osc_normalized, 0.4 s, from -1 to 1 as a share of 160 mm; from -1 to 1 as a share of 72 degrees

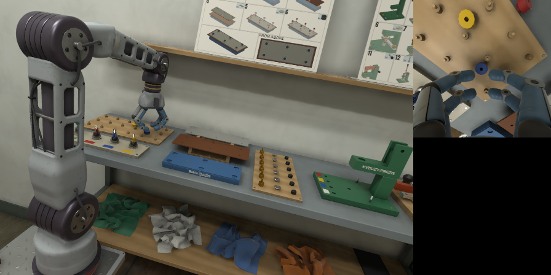R 670 -61 28, 0 1 -100, 71 -70 -1, 21, tips 18 -19 131, 18 18 131, -18 18 131, -18 -18 131. Base. Camera -172 -417 379, 92 14 -36, 21 -97 15

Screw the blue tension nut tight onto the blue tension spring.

[0.006, 0.003, -0.048, 0.000, 0.000, 0.000, 0.53, 0.000, -0.025, 0.004, 0.000, 0.025, 0.001, 0.000, 0.021, -0.002, 0.000, -0.027, -0.002, 0.000, 0.000, 0.000]
